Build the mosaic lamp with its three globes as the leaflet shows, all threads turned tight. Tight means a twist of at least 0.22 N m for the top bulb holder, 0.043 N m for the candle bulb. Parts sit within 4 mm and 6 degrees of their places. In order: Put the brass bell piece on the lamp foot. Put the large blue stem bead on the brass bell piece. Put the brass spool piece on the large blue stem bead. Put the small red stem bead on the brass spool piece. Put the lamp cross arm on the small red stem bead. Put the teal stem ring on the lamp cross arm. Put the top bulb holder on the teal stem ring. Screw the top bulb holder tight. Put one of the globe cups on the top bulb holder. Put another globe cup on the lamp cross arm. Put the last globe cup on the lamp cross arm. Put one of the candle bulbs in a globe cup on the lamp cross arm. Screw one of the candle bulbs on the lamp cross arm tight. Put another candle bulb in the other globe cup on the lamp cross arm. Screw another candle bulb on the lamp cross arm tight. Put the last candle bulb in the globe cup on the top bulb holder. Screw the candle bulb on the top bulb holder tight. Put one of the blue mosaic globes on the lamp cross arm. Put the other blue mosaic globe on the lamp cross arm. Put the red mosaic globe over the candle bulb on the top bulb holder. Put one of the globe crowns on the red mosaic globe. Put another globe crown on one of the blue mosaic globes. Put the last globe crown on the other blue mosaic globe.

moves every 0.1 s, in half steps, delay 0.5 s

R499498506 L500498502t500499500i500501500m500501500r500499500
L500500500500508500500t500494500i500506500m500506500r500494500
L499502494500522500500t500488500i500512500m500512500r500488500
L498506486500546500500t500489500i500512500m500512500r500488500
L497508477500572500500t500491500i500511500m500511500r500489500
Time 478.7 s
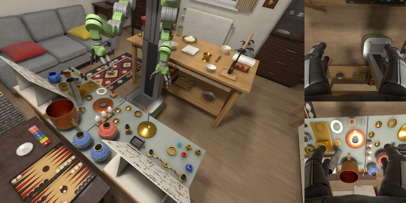C546 R430635450500600500581500442126t518426647i518574647m482574647r482426647e442600521 L531668464500600500419500558126t518574647i518426647m482426647r482574647e535633536

L496510475498590500500t500494500i500511500m500511500r500489500
L495510477498598500500t500495500i500511500m500511500r500489500
L495510479500600500500t500495500i500511500m500511500r500489500
L497508479500602502500t500493500i500511500m500511500r500489500e499482482
Re500498500 L497506479498602502500t500492500i500511500m500511500r500489500e498480484
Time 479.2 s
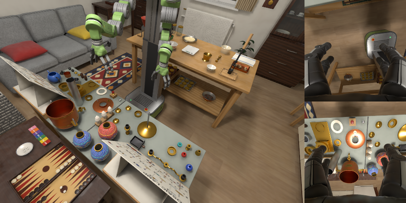C546 R430635450500600500581500442126t518426647i518574647m482574647r482426647e442600521 L530669461500600501435500576107t518562647i518439647m482439647r482561647e535632534

L495508479498602500500t500491500i500512500m500512500r500488500e499494482
R501500506 L493510477498602500500t500491500i500512500m500512500r500488500
L494510475500602500500t500491500i500511500m500511500r500489500
L491508478500588500500t500492500i500505500m500505500r500495500
L488508484498566500500t500489500i500504500m500504500r500496500
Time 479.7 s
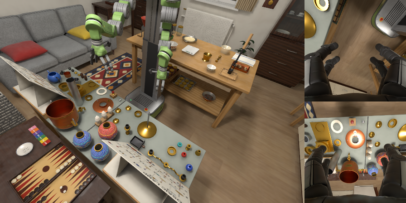C546 R430635450500600500581500442126t518426647i518574647m482574647r482426647e442600521 L529672454500600501518499598081t518552647i518455647m482455647r482545647e535630529

L489504490498542502500t500496499i500507498m500507498r500493498
Lt500485497i500524493m500524493r500476493
Lt500496500i500499500m500499500r500501500
Lt500491499i500506499m500506499r500494499
Lt500503501i500488503m500488503r500512503
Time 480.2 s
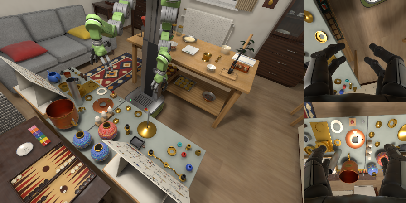C546 R430635449500600500581500442126t518426647i518574647m482574647r482426647e442600521 L528675448500600501586499551053t518538647i518469647m482469647r482531647e534627524

hold
hold
L499496504
L499496506
hold
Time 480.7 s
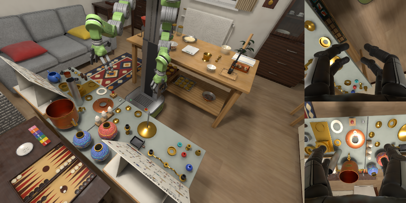C546 R430635450500600500581500442126t518426647i518574647m482574647r482426647e442600521 L527675447500600500592500539030t518525646i518479645m482479645r482521645e534627522

hold
hold
B500501500
B500505500
B500509500
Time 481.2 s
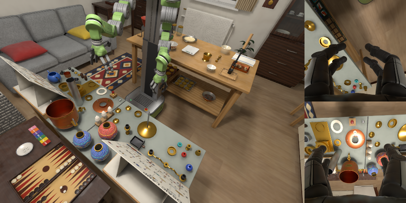C546 R430635450500600500581500442126t518426647i518574647m482574647r482426647e442600521 L527675447500600500592500539042t518529646i518472647m482471647r482528647e534627523

B500514500
B501519500
B501524500
B501529500
B501533500
B501537500
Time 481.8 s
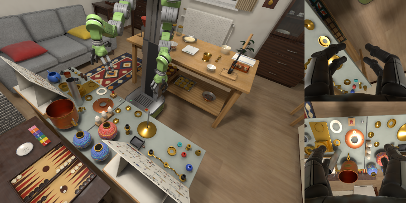C546 R432635448500600500581500442126t518426647i518574647m482574647r482426647e445600519 L529675445500600500592500539042t518529646i518471647m482471647r482529647e537627521

B501540500
B501545500
B502548500
B502551500
B501554500
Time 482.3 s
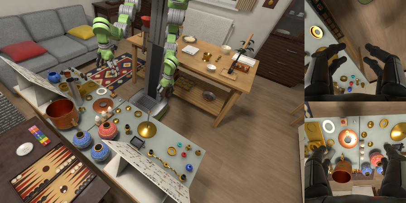C546 R443635440500600500581500442126t518426647i518574647m482574647r482426647e454600512 L540675437500600500592500539042t518529646i518471647m482471647r482529647e546627514

B501557500
B502560500
B502562500
B502563500
B502564500
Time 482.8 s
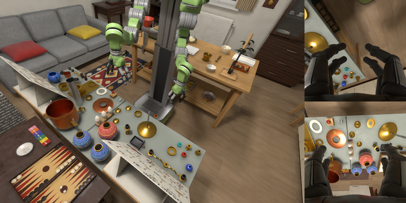C546 R463635425500600500581500442126t518426647i518574647m482574647r482426647e473600498 L559675422500600500592500539042t518529646i518471647m482471647r482529647e565627499

B502565500
B502566500
B502567500
B502567500
B502566500
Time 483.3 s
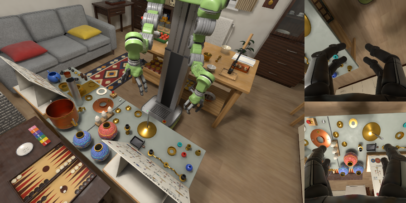C546 R488635405500600500581500442126t518426647i518574647m482574647r482426647e498600479 L585675403500600500592500539042t518529646i518471647m482471647r482529647e590627481

B502565500
B502564500
B502562499
B502561500
B501559500
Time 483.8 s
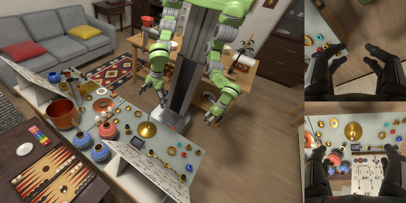C546 R516635384500600500581500442126t518426647i518574647m482574647r482426647e525600458 L613675382500600500592500539042t518529646i518471647m482471647r482529647e617627460

B501557500
B501553500
B502550500
B501547500
B501544500
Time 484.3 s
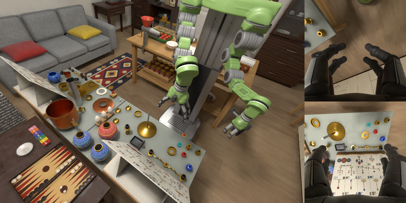C546 R542635364500600500581500442126t518426647i518574647m482574647r482426647e552600438 L638675362500600500592500539042t518529646i518471647m482471647r482529647e643627440

B501540500
B502536500
B501531500
B501527500
B500522500
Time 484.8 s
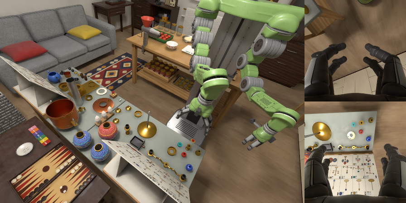C546 R563635348500600500581500442126t518426647i518574647m482574647r482426647e573600421 L660675346500600500592500539042t518529646i518471647m482471647r482529647e665627423

B501518500
B500513500
B500508500
hold
hold
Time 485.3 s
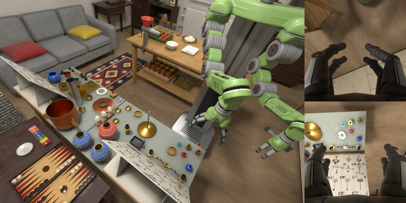C546 R577635338500600500581500442126t518426647i518574647m482574647r482426647e588600410 L673675335500600500592500539042t518529646i518471647m482471647r482529647e680627412

hold
R502510510t500505500i500495500m500495500r500505500
R510526514t500511500i500489500m500489500r500511500
R521552521495498505500t500511500i500489500m500489500r500511500
R526572528489496508500t500509499i500489499m500489499r500511499
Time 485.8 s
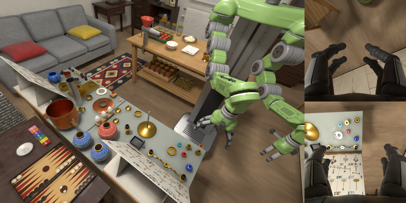C546 R581635335500600500581500442126t518426647i518574647m482574647r482426647e593600407 L677675333500600500592500539042t518529646i518471647m482471647r482529647e685627409

R531592539480492513500t500507500i500489500m500489500r500511500
R530598543473490516500t500505500i500489500m500489500r500511500
R534610545469486520500t500506500i500488500m500488500r500512500
R534614544462486523500t500507500i500489500m500489500r500511500
R538620546458484524500t500508500i500489500m500489500r500511500
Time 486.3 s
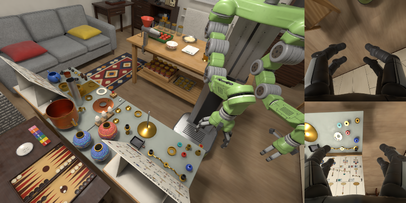C546 R583643338498600498582501442109t518437647i518562647m482562647r482438647e594607409 L677675333500600500592500539042t518529646i518471647m482471647r482529647e685627408

R538622546458484522500t500508500i500488500m500488500r500512500
R536616544461486518500t500509500i500488500m500488500r500512500
R533606539466488513500t500509500i500488500m500488500r500512500
R526586532476492509500t500509500i500488500m500488500r500512500
R519562523485496506500t500511500i500495500m500495500r500505500
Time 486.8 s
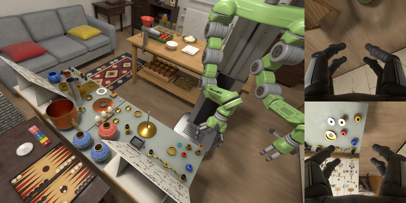C546 R591671347483594470587500451081t518448647i518545647m482545647r482455647e603640432 L677675333500600500592500539042t518529646i518471647m482471647r482529647e685627408

R510536514491496503500t500512500i500495500m500495500r500505500
R503516507496498501500t500512500
Rt500505498i500488497m500488497r500512497
Rt500500499i500499500m500499500r500501500
Rt500501500
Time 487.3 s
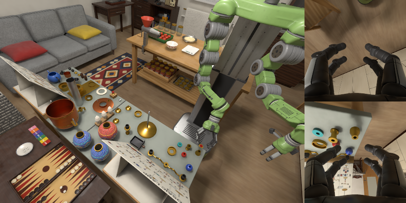C546 R599696356476579444592500460050t518462647i518528647m482528647r482472647e608657466 L677675333500600500592500539042t518529646i518471647m482471647r482529647e684627408

Rt500502501
hold
R499498504
hold
hold
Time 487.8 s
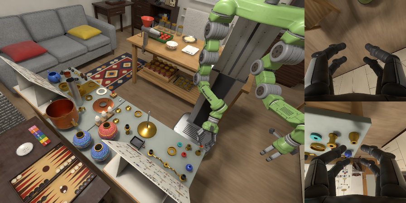C546 R600700357476578442592500461033t518473646i518522646m482522646r482478646e608658470 L677675333500600500592500539042t518529646i518471647m482471647r482529647e684627408

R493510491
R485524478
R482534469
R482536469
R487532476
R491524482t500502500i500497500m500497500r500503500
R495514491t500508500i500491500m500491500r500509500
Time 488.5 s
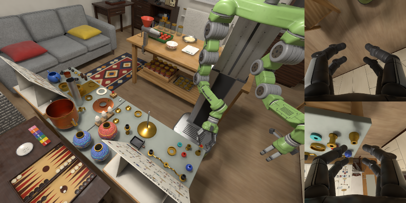C546 R599700356476578442592500461033t518475646i518524647m482524647r482476647e608658469 L677675333500600500592500539042t518529646i518471647m482471647r482529647e684627408

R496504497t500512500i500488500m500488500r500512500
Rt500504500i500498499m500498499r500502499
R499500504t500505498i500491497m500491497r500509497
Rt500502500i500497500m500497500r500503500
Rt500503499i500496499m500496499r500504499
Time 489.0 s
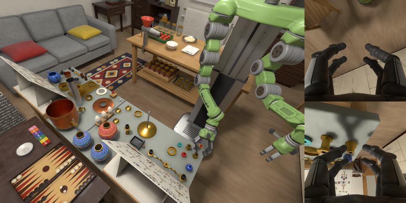C546 R596709348476578442592500461032t518476646i518524647m482524647r482476647e607656462 L677675333500600500592500539042t518529646i518471647m482471647r482529647e685627408

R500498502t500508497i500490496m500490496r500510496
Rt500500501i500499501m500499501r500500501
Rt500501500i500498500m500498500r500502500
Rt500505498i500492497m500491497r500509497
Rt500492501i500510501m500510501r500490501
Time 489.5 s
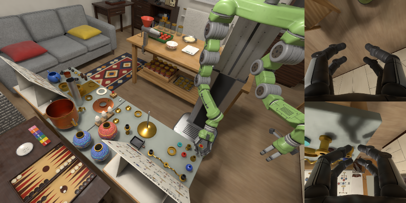C546 R595710348476578442592500461010t518486646i518512645m482512645r482488645e607656462 L677675333500600500592500539042t518529646i518471647m482471647r482529647e684627408

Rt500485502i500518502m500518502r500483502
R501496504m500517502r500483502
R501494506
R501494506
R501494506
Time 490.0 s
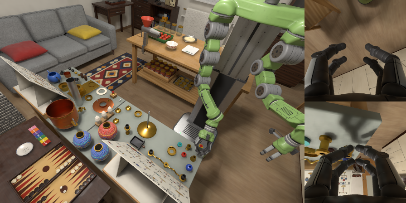C546 R595710348476578442592500461000t518492644i518505644m482506644r482494644e607656461 L677675333500600500592500539042t518529646i518471647m482471647r482529647e684627408

R501490506
R499486504
R496480501
R494470501
R488468498
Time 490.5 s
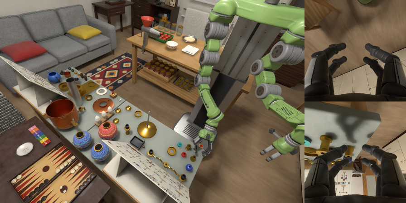C546 R596709349476578442592500461032t518476647i518524646m482524647r482476646e607656462 L677675333500600500592500539042t518529646i518471647m482471647r482529647e684627408

R479474493
R471478490
R465478489
R473482490
R486490496
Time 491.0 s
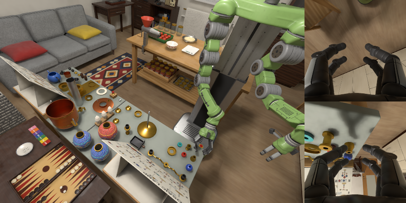C546 R595705349476578442592500461032t518476647i518524646m482524647r482476646e607656463 L677675333500600500592500539042t518529646i518471647m482471647r482529647e685627408

hold
hold
hold
hold
R495514491
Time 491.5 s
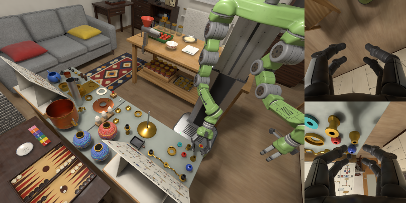C546 R588699346476578442592500461032t518476647i518524646m482524647r482476646e605655460 L677675333500600500592500539042t518529646i518471647m482471647r482529647e685627408

R493528481
R490536474
R489538476
R491532478500500500500
R492524485t500503500i500498500m500497500r500503500
R493512493t500509500i500492500m500492500r500508500
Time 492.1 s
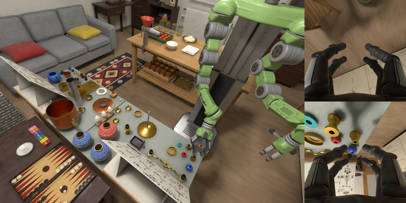C546 R587701344476578442592500461032t518476647i518524646m482524647r482476646e605655459 L677675333500600500592500539042t518529646i518471647m482471647r482529647e685627408

R496504499t500512500i500489500m500488500r500512500
Rt500505500i500489500m500490500r500510500
Rt500500499i500499500m500495500r500505500
Rt500505498i500495498m500497498r500503498
Rt500512496i500487495m500489495r500511495
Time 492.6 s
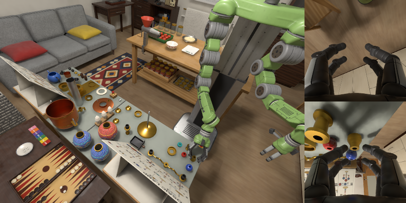C546 R585710338476578442592500461030t518478647i518524646m482523647r482477646e604652452 L677675333500600500592500539042t518529646i518471647m482471647r482529647e684627408

Rt500518493i500479490m500482491r500518491
Rt500517492i500476489m500483491r500517491
R500496502t500517493m500486493r500514493
R497486504i500476489
R493472507r500513494
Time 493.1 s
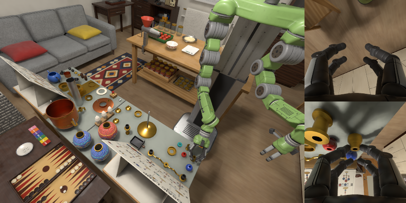C546 R585710338476578442592500461017t518484647i518517647m482511646r482488646e604652451 L677675333500600500592500539042t518529646i518471647m482471647r482529647e685627408

R479454517
R464438527
R448420539
R434406549500502500500
R423402555500510502500
R419406557500520502500
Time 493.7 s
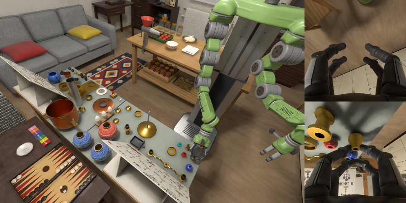C546 R584708339476578442592500461014t518486647i518517646m482505643r482494643e604652452 L677675333500600500592500539042t518529646i518471647m482471647r482529647e685627408

R419410557500534500500
R416414558502544500500
R412418562502552500500
R408424563500556500500
R403430564500556500500
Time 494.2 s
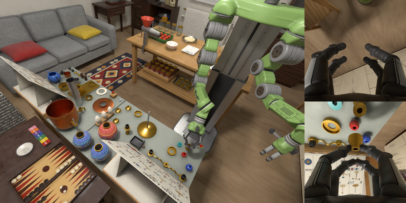C546 R570688349474578442591500459014t518486647i518517646m482505643r482494643e601655459 L677675333500600500592500539042t518529646i518471647m482471647r482529647e685627408

R399438566500552500500
R395452569502542500500
R392464571502532500500
R393476569
R401486564502508502500
